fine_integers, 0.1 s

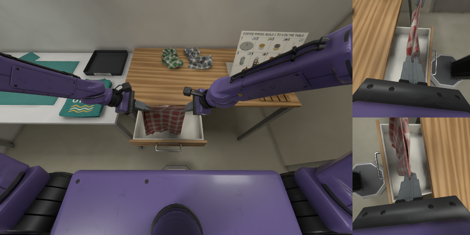R 405 -53 1065, 27 46 -85, 95 0 30, 3. L 405 138 1067, 15 -69 -71, -98 0 -21, 3. Base. Head 0 62. Camera 114 0 1522, 47 0 -88, 0 -100 0
40471,-5286,106479,-19843,-21278,-8112,271,40484,13817,106737,17570,-19154,9187,310,0,0,0,12,10828

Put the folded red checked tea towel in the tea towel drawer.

41194,-5528,105162,-19886,-21300,-7934,25,41402,14111,105515,17627,-19231,9173,0,-21,0,3,12,10825
